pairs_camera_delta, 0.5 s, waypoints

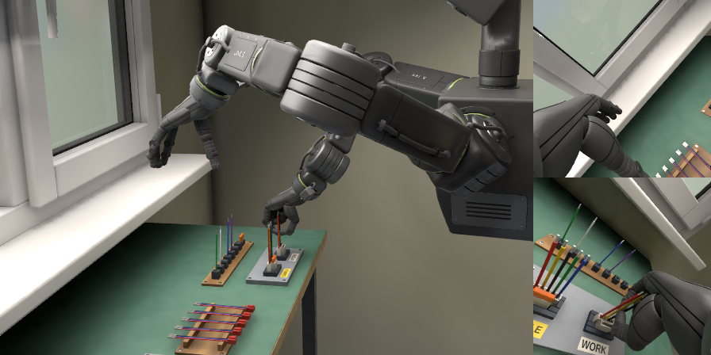R 27 125 1498, -3 95 30, -88 -17 44, 0, tips 15 32 90, 16 43 91, 6 38 53, -9 36 46, -19 35 42. L -129 -25 1147, 3 97 25, 92 7 -38, 81, tips 13 10 103, 18 -89 104, 3 -90 105, -11 -90 102, -24 -88 86. Base. Camera 546, -3 -97 -24

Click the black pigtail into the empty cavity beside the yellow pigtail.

R: position x=+0 y=+1 z=+1 rotation rx=+0.0 ry=+0.2 rz=-0.3 thumb thumb_x=+0 thumb_y=-4 thumb_z=+0 index index_x=+0 index_y=+4 index_z=+0 middle middle_x=+0 middle_y=+0 middle_z=+0 ring ring_x=+0 ring_y=+0 ring_z=+0 little little_x=+1 little_y=+0 little_z=+1 | L: position x=-1 y=+0 z=+1 | base forward=+0 left=+0 turn_left=+0.0
